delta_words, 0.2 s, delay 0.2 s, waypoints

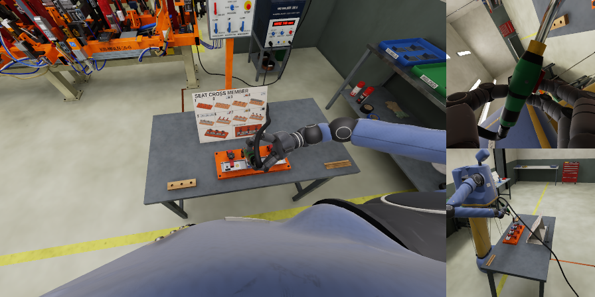R 91 526 288, -94 11 -31, 26 84 -48, 37, tips 0 -31 158, 15 38 162, -15 18 161. Base. Head -8 58. Camera 844, 0 85 53, 100 1 0

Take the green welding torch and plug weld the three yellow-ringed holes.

R left 1 up 1 tipaway 0 close 14t500512495i500486494m500486494 B500500500 E504498
